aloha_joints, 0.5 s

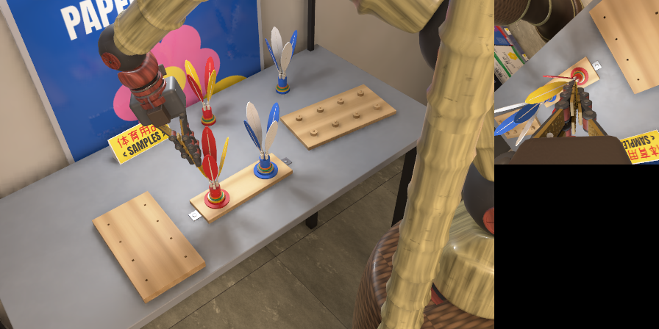R joints -39 25 30 76 -11 62 -120, 506 333 155, -8 -28 -96, 24 92 -29, 0. Torso joints 285. Base. Camera -275 441 873, 69 -20 -70, -34 -94 -7
[-0.687, 0.445, 0.528, 1.330, -0.186, 1.089, -2.089, 0.00, 0.285, 0.000, 0.000, 0.000]

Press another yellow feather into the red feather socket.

[-0.627, 0.493, 0.505, 1.276, -0.093, 1.149, -1.814, 0.00, 0.285, 0.000, 0.000, 0.000]
